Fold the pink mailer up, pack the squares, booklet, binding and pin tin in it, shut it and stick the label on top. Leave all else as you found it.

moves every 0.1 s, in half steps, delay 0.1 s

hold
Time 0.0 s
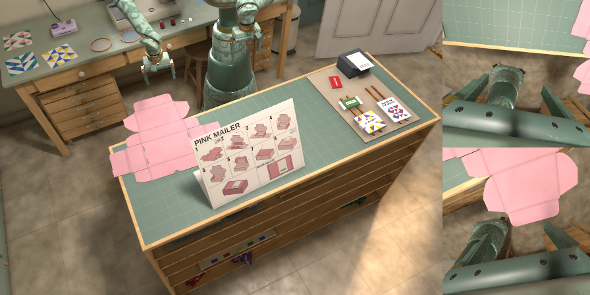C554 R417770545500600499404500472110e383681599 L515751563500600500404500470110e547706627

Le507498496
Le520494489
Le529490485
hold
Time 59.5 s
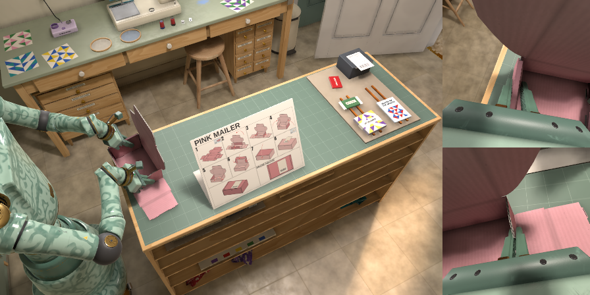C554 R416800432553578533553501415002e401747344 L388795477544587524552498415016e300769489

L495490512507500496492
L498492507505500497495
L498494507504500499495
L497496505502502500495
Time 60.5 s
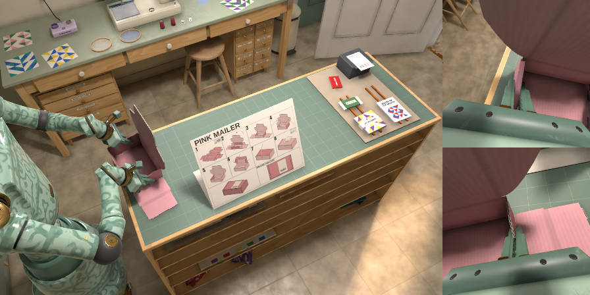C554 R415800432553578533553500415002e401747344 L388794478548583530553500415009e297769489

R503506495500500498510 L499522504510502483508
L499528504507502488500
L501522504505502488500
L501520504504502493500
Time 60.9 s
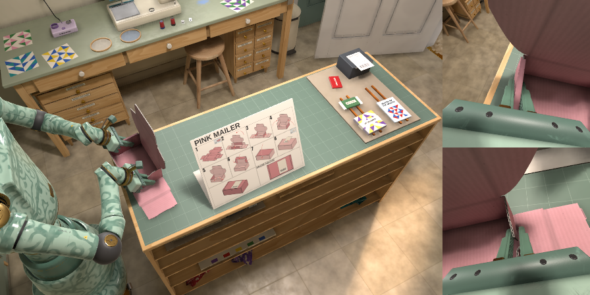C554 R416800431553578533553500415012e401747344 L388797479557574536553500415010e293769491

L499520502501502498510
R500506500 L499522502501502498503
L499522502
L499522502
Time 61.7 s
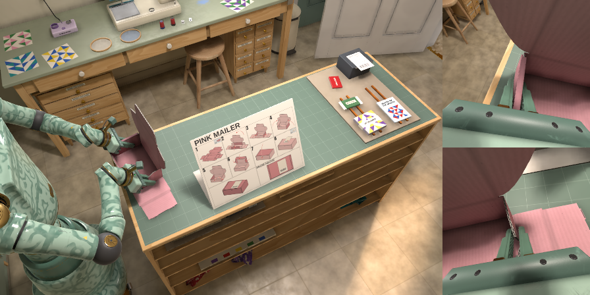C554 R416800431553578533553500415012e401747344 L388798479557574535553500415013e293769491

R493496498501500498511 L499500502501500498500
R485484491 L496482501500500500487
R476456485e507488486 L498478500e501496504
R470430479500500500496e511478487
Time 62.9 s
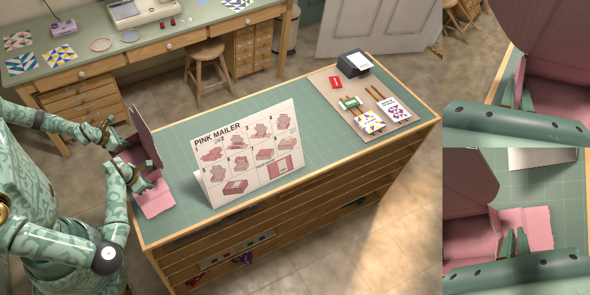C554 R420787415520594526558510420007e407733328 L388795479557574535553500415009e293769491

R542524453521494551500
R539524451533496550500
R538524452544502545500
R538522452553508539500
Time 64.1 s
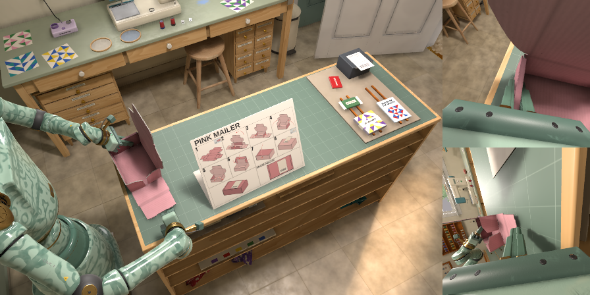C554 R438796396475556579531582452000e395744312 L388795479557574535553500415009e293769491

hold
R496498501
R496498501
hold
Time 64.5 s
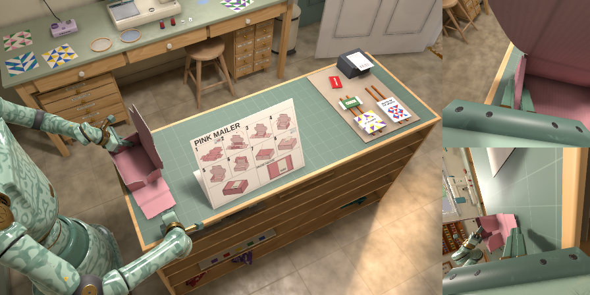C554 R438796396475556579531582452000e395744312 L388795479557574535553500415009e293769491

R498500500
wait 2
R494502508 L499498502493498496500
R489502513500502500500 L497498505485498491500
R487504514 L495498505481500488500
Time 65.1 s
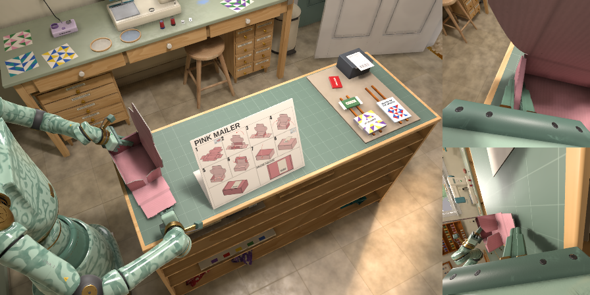C554 R436796397476556579530582451000e395744312 L388795479559574532553494416009e291768492

R489504513 L495498505481500488500
R485502522
R481500533
R477496539
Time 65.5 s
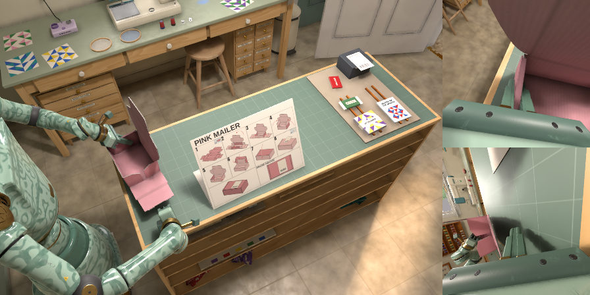C554 R433797402476556579530582451000e394746313 L387795480563574526553484416009e288767495

R478490536500502500515
R483476525502504500500 L500500498505500503500
R491462513506506499535 L501500496512500507500
R489456515508508500500 L502498493515502509500
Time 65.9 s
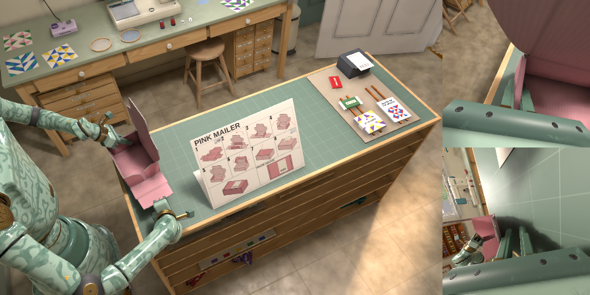C554 R430792408478555581529583452040e394745312 L387795480561574528553489416009e289768493

R484458527511508501524 L503498495515500509500
R476464543513508501500 L501500496514500507500
R466468556515508502515 L500500498512500505500
R457476568515508502500
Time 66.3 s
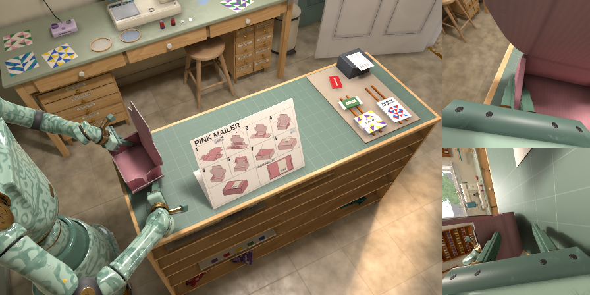C554 R425785416483547586525587457079e393746311 L388795479557574535553498415009e293769490

R451486578515508502505
R449496585511508501500
R450504580503508497495
R462512557482506484500e535476533
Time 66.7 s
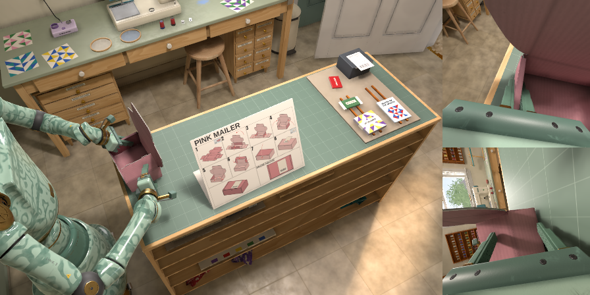C554 R415784433488541590523590462084e392751318 L388795479557574535553499415009e293769490

R476520529460504473500e549452531
R489522513450504463500e541466539
R494528510442506459500
R499532506442508457476
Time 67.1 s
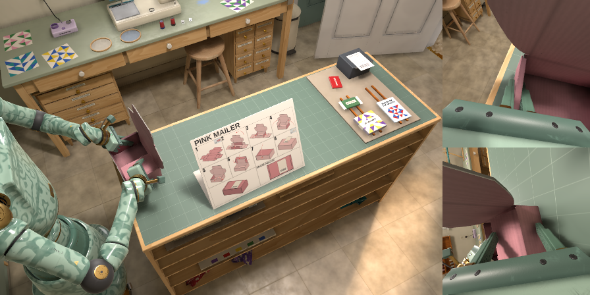C554 R411788437505570571540564434079e400745327 L387795479556575536553501415009e293770490

R504530499448506457500
R501524498458502463490
R504522493463502468490
R506518490469502473490
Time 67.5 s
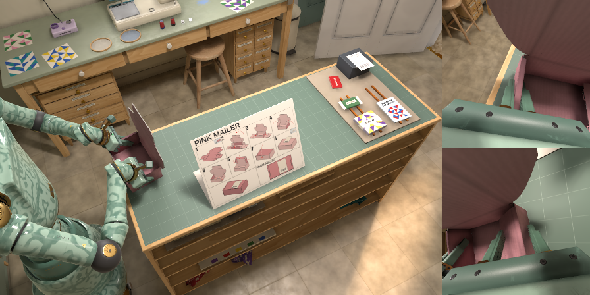C554 R412793436530584545551526418047e402745340 L387795479555575537554501416009e293770490

R507516488475502481490
R507512488478500487490
R507508486479500489490
R507502488484500492490
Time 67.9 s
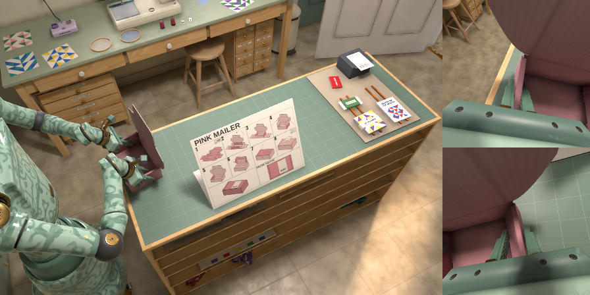C554 R414795434541586530552505415028e402745347 L388795479556575536554501416009e293770489

R507498488491500496490
R505496488495500497490
R506492490499500494490
R504492493498500492490
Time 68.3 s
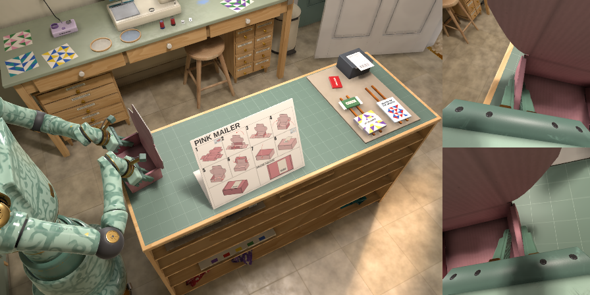C554 R414794433543586529552502415021e403745347 L388795478557574535553499415009e293770490

R505496495497500495490
R503500495497500497490
R503500495497500497490
R503502495495502497491
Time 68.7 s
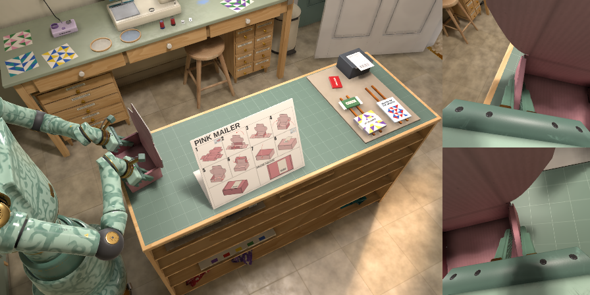C554 R415793433544585529553502415016e403745346 L388795479557574535553499415009e293770490

R501502498495502497492
R501500498498500499493
R500500498498500499494
R500500500498500499495
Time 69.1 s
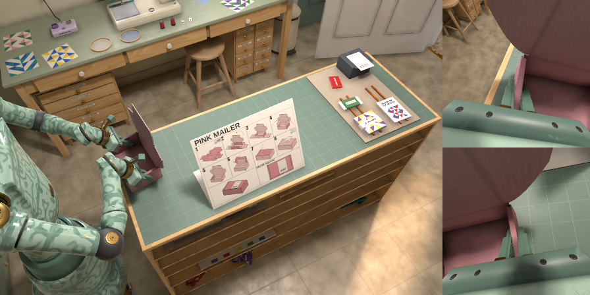C554 R415793432545585528552501415009e402745346 L388795479557574536553500415009e293769490

hold
hold
R500506500506502490500
R500514502512502481505
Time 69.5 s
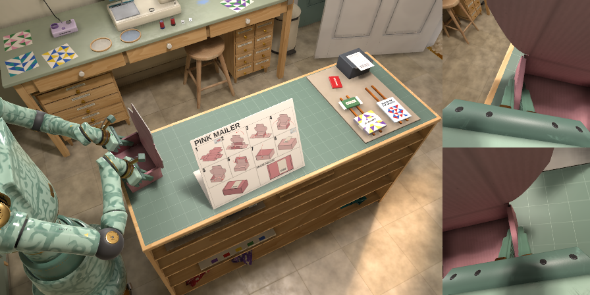C554 R415794432546584529552501415009e402746346 L388795479557574536553501415009e293769490

R502518501511500479500
R502522500508500482507 L501500496498502499510e502494508
R502526500506502484500 L501504498501502494504
R502520501505502488500 L500510502502504491500
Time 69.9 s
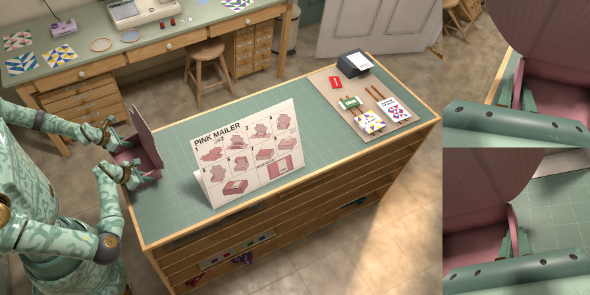C554 R415797433557574535552500415010e400749344 L388796479557574536553500415018e293769491

R502520500504500493500 L501516504
R502520500501500498510 L500518502
R500522498500500498503 L500520502
R502522500 L500522502
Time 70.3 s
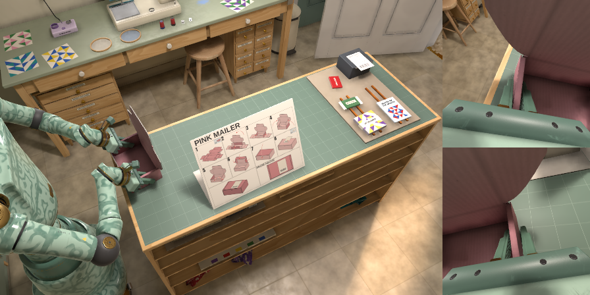C554 R416798433558573536552500415018e399750344 L388797479559573535552499414013e292768492

R502522500e498504500 L500522502
hold
hold
hold
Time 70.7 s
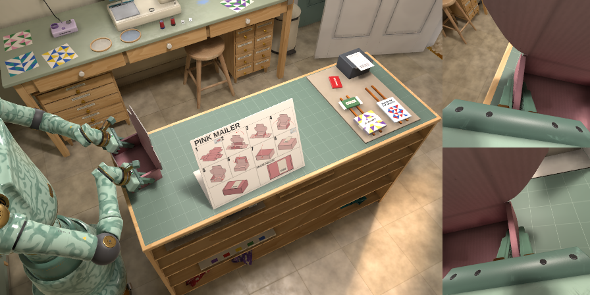C554 R415798433557574535552500415013e400749344 L388798479558574534552499414013e292768492

R504500499501500498500 L501498504504500499500
R504482499500500500487 L501482504502500501487
R502478501 L503478503501500498500
R500486500
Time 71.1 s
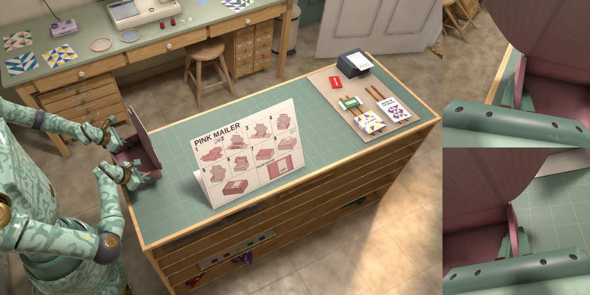C554 R416796433556575534552500415009e400749344 L388796479556575534552500414009e293769491

hold
hold
hold
R500498500 L500496500
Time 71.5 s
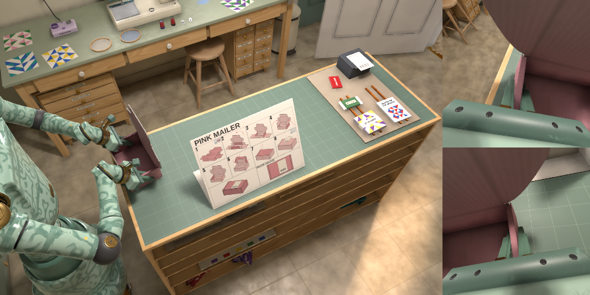C554 R416795433557574535552500415009e400749344 L388795479557574535552500415009e293769491

R502488501 L503486503
R508476506 L508476508
R518472516 L518472516
R531470525e516476523 L529472526500498500500e528486514
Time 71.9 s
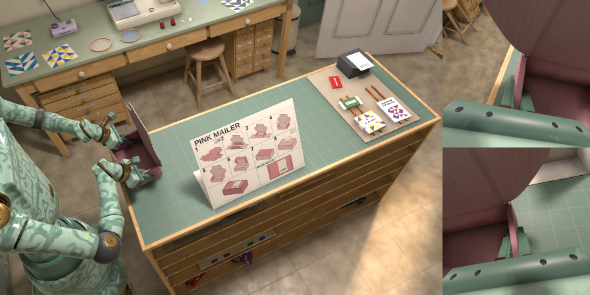C554 R418791435557574535552500415009e401747345 L390791481557574535552500414009e295768492

R539478534 L537478532
R537484534 L537484534
R524492521 L524490521
R508496508
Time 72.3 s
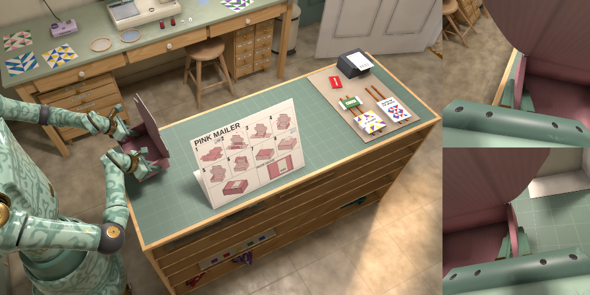C554 R425788441557575535552500415009e403743351 L397788487557574535552500415009e301765494

R500498500 L500498500
hold
L498500500498500500500
hold
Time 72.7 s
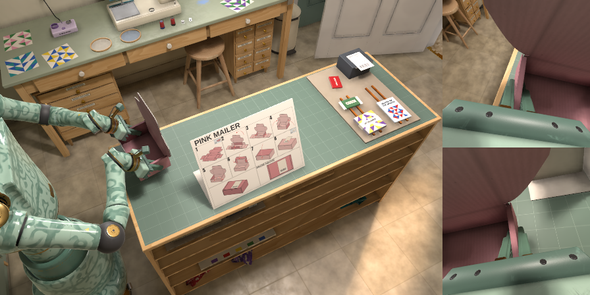C554 R425788441557574535552500415009e403743351 L397788487557574535552500415009e301765494

R500500498
hold
hold
B499502499
B496509497
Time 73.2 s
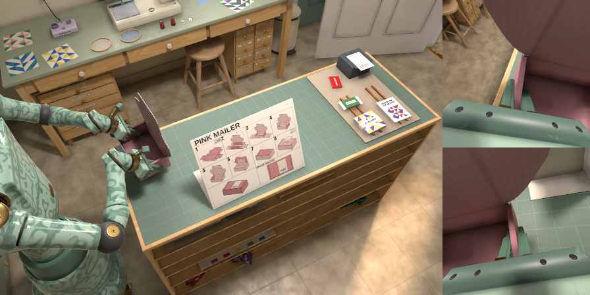C554 R425788441557575535552501415009e403743351 L397788487557574535552500415009e301765494

B492519494
B489529491
B486536488
B484540486
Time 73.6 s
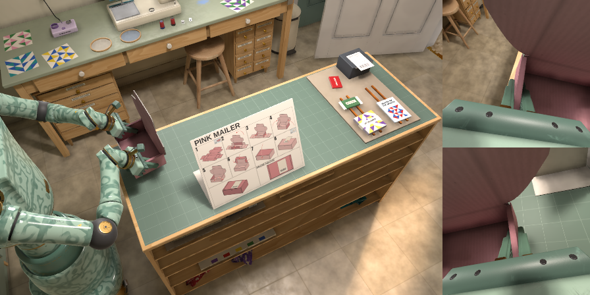C554 R417788446558574534550501413009e393743356 L390788493558574534550500414009e294765502

B484542485
B484542486
B485538487
B487532489
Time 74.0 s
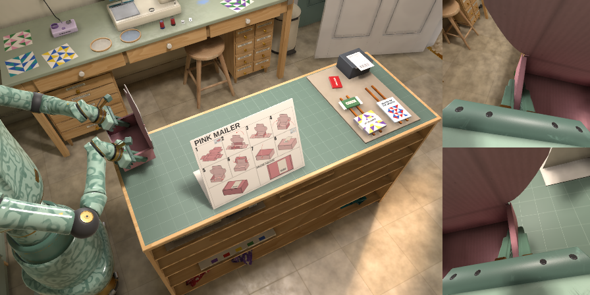C554 R405788454559574531546501411009e378743364 L380788501559574531547500412009e285765515

B491524492
B494514495
B498506497
B500505495
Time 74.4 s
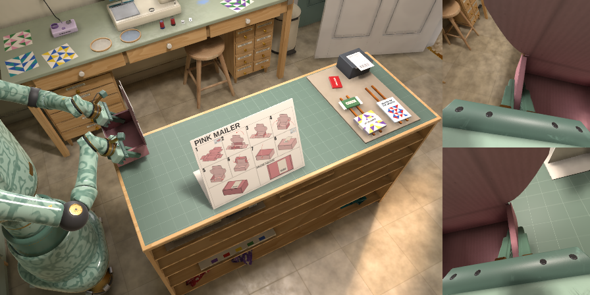C554 R401788457560574530545501411009e371743368 L377788505560574530545500411009e282765520

B501510488
B500518480
B500525472
B501531465
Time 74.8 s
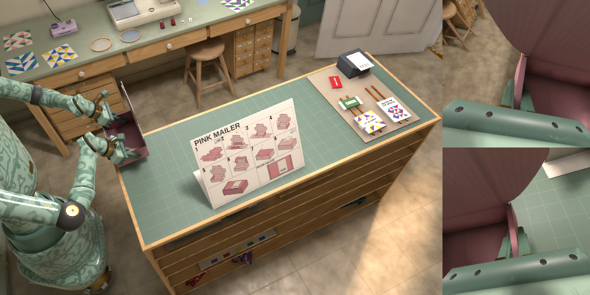C554 R401788455561574527540501408009e366743369 L379788505561574527540500408009e285765525

B501536458
B502542452
B502547446
B502551442
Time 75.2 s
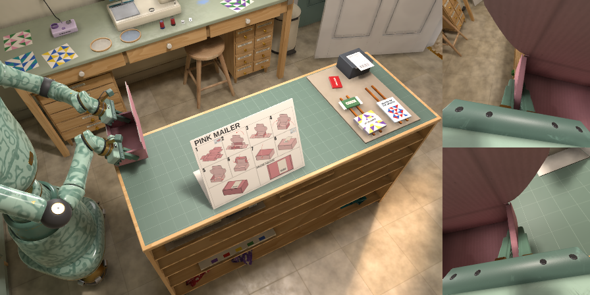C554 R399788453564574518527501404009e353743372 L385788505564574518527500404009e294765539

B503554438
B503557434
B503560431
B504561430
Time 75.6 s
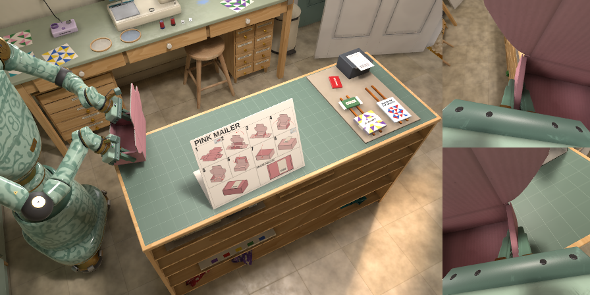C554 R397788450566574506508501400009e336743380 L393788504567574505508500400009e310765554

B504562430
B504561430
B504561430
B503559431
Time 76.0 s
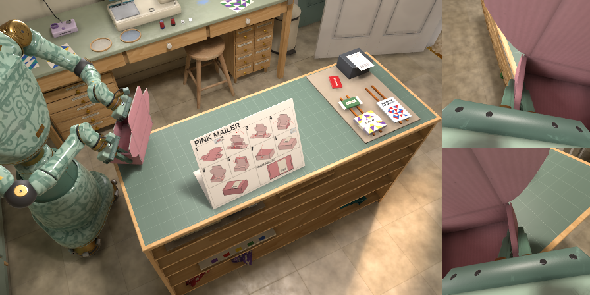C554 R394788448566574492487501401009e320743392 L401788502566574491487500401009e331765568

B503557434
B503554438
B502551442
B502546447
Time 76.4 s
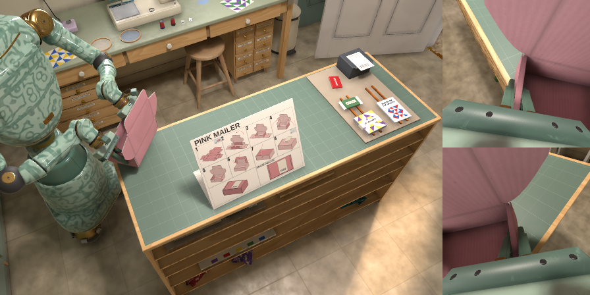C554 R390788447563575479468501405009e307743405 L408788498563574479469500405009e351765576

B502541453
B501536459
B500531465
B500525472
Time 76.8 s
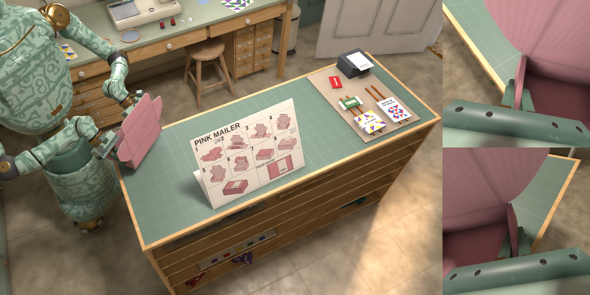C554 R388788446560575472457501410009e300743416 L412788495560574471457500410009e365765580

B501518480
B501511487
hold
hold
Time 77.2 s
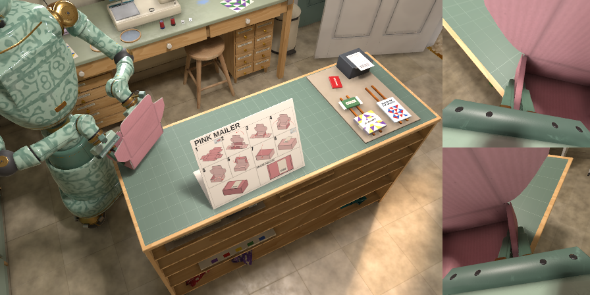C554 R388788446559575469453501412009e298743419 L413788494559574469453500412009e370765580

hold
R500498500500500500500 B500503497
B500509488
B501519476
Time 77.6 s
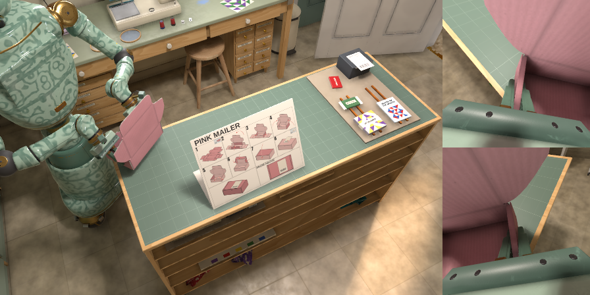C554 R387788446559575468452501412009e298743420 L413788493559575468452500412009e372765580

B501528465
R500500502 B502537454
B503544445
B504551437
